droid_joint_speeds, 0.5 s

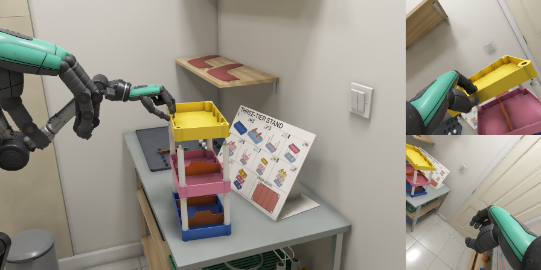R joints 69 43 -25 86 76 -91 -13, 552 -245 547, 12 10 -99, 75 64 16, 29, tips 15 25 124, 21 69 125, 4 69 125, -12 70 122, -28 72 109. L joints -4 12 28 128 10 -59 9, 460 446 347, 52 17 -84, -75 -38 -54, 0, tips 15 -39 124, 23 -54 126, 7 -54 126, -10 -43 56, -22 -42 51. Torso joints 430. Base. Camera 814 -630 694, -21 91 -34, 98 21 -4

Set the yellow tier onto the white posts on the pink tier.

[0.00, 0.00, 0.00, 0.00, 0.00, 0.00, 0.00, 0.69, 0.000, 0.000, 0.000, 0.000, 0.000, 0.000, 0.000, 0.000, 0.000, 0.000, 0.000, 0.000, 0.000, 0.000, 0.000, -0.10, 0.06, -0.05, -0.03, -0.06, 0.10, 0.15, 1.00, 0.000, 0.000, 0.000, 0.000, 0.000, 0.000, 0.000, 0.000, 0.000, 0.000, 0.000, 0.000, 0.000, 0.000, 0.000, 0.000, 0.000, 0.000, 0.000]
